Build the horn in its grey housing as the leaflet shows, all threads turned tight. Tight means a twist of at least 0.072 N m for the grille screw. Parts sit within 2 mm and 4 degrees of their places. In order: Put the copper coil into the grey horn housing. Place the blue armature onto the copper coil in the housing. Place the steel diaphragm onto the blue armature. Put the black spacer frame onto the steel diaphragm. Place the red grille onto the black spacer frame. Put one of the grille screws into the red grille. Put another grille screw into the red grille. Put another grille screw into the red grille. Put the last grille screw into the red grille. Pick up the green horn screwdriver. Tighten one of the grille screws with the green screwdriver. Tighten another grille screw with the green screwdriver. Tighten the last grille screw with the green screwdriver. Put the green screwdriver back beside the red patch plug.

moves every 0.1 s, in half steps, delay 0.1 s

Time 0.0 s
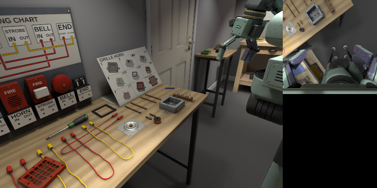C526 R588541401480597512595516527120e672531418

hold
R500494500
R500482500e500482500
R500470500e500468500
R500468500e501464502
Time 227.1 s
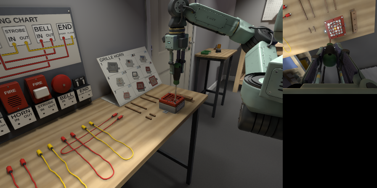C526 R538552422500600500572500569031e621527417

R500500496500380500500e502500499
R501500497500380500500e501502502
R501500497500378500500e502502499
R502500499500380500500e503498497
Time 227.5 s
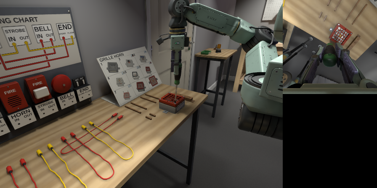C526 R538552421500600500495500600031e621528417

R502498499500380500500e505496496
R502498499500380500500e505496496
R504500499500380500500e501506502
R504500500500378500500e501508504
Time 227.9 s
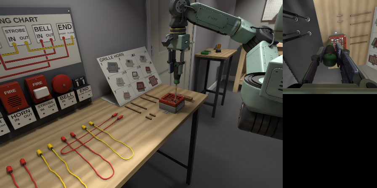C526 R539552421500600500421500562031e622528417

R503500501500378500500e502500499
R503500501500376500500e502492495
R503500501500380500500e502494495
R501498504500378500500e501496497
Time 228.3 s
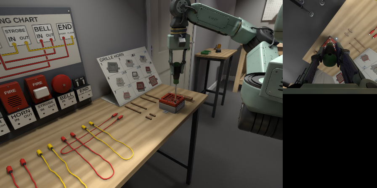C526 R539552421500600500402500481031e622527416

R501500504500386500500e499504503
R501504502500426500500
R500508500
hold
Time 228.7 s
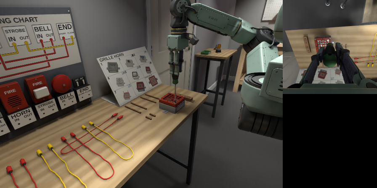C526 R540553421500600500433500426031e622529417

hold
R499504498500548500500e511470478
R499504498500596500500
R499504498500622500500e516452464
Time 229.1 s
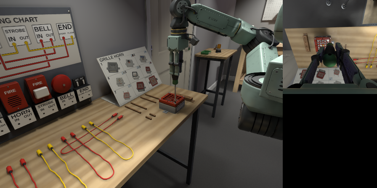C526 R540553421500600500419500441031e624524414

R497504499499622498500e505480485
R497504499499624498500e499494496
R497504499500624500500e500494496
R497504499500622500500e502494495
